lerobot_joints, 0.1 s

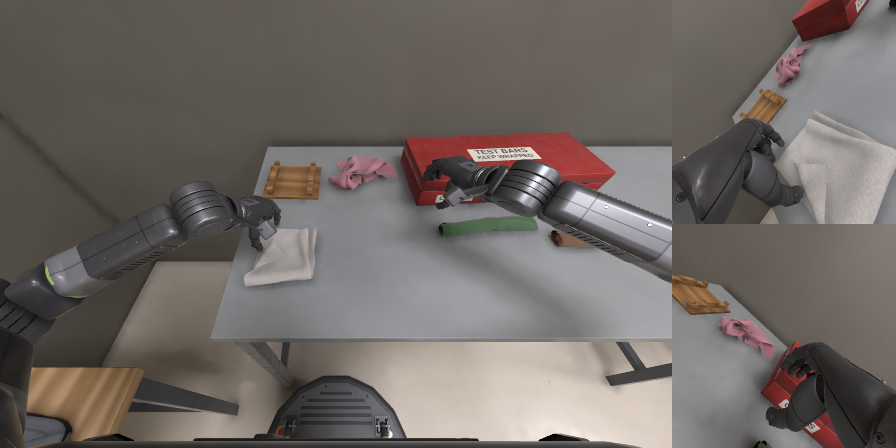R joints 66 65 -71 115 39 -47 51, 532 -239 982, 33 9 -94, 91 23 34, 60, tips 15 9 124, 21 84 125, 4 84 125, -13 85 122, -28 87 110. L joints 51 50 -57 122 42 -73 42, 452 163 918, 5 2 -100, -93 36 -4, 44, tips 15 -6 125, 15 -87 125, 6 -44 73, -10 -40 66, -21 -39 59. Torso joints 311. Base. Head 0 49. Camera 83 0 1397, 64 0 -77, 0 -100 0
{"right_j1.pos": 66.3, "right_j2.pos": 64.7, "right_j3.pos": -70.9, "right_j4.pos": 115.5, "right_j5.pos": 38.8, "right_j6.pos": -46.8, "right_j7.pos": 50.7, "right_grip.pos": 63, "right_thumb_x.pos": 15.0, "right_thumb_y.pos": 9.2, "right_thumb_z.pos": 124.0, "right_index_x.pos": 21.1, "right_index_y.pos": 84.3, "right_index_z.pos": 125.3, "right_middle_x.pos": 4.1, "right_middle_y.pos": 84.3, "right_middle_z.pos": 125.1, "right_ring_x.pos": -12.6, "right_ring_y.pos": 84.9, "right_ring_z.pos": 121.5, "right_little_x.pos": -27.8, "right_little_y.pos": 87.0, "right_little_z.pos": 109.6, "left_j1.pos": 50.8, "left_j2.pos": 50.4, "left_j3.pos": -57.2, "left_j4.pos": 121.9, "left_j5.pos": 41.5, "left_j6.pos": -73.2, "left_j7.pos": 41.5, "left_grip.pos": 46, "left_thumb_x.pos": 15.0, "left_thumb_y.pos": -6.2, "left_thumb_z.pos": 124.5, "left_index_x.pos": 14.9, "left_index_y.pos": -86.9, "left_index_z.pos": 125.4, "left_middle_x.pos": 6.2, "left_middle_y.pos": -43.8, "left_middle_z.pos": 73.5, "left_ring_x.pos": -10.0, "left_ring_y.pos": -40.0, "left_ring_z.pos": 65.6, "left_little_x.pos": -21.0, "left_little_y.pos": -39.4, "left_little_z.pos": 58.9, "t1.pos": 310.7, "forward.pos": 0.0, "left.pos": 0.0, "turn_left.pos": 0.0, "pan.pos": 0.0, "tilt.pos": 48.6}

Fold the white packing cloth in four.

{"right_j1.pos": 66.4, "right_j2.pos": 64.7, "right_j3.pos": -70.9, "right_j4.pos": 115.5, "right_j5.pos": 38.8, "right_j6.pos": -46.8, "right_j7.pos": 50.7, "right_grip.pos": 62, "right_thumb_x.pos": 15.0, "right_thumb_y.pos": 9.2, "right_thumb_z.pos": 124.0, "right_index_x.pos": 21.0, "right_index_y.pos": 83.9, "right_index_z.pos": 125.3, "right_middle_x.pos": 4.2, "right_middle_y.pos": 84.8, "right_middle_z.pos": 125.1, "right_ring_x.pos": -12.5, "right_ring_y.pos": 85.3, "right_ring_z.pos": 121.5, "right_little_x.pos": -27.7, "right_little_y.pos": 86.9, "right_little_z.pos": 109.6, "left_j1.pos": 51.9, "left_j2.pos": 50.5, "left_j3.pos": -57.7, "left_j4.pos": 120.2, "left_j5.pos": 48.5, "left_j6.pos": -72.2, "left_j7.pos": 34.9, "left_grip.pos": 35, "left_thumb_x.pos": 15.0, "left_thumb_y.pos": -15.6, "left_thumb_z.pos": 124.6, "left_index_x.pos": 14.9, "left_index_y.pos": -80.8, "left_index_z.pos": 125.5, "left_middle_x.pos": 6.1, "left_middle_y.pos": -43.8, "left_middle_z.pos": 74.5, "left_ring_x.pos": -10.1, "left_ring_y.pos": -40.1, "left_ring_z.pos": 66.4, "left_little_x.pos": -21.0, "left_little_y.pos": -39.3, "left_little_z.pos": 59.7, "t1.pos": 310.7, "forward.pos": 0.2, "left.pos": 0.0, "turn_left.pos": 0.0, "pan.pos": 0.0, "tilt.pos": 48.6}
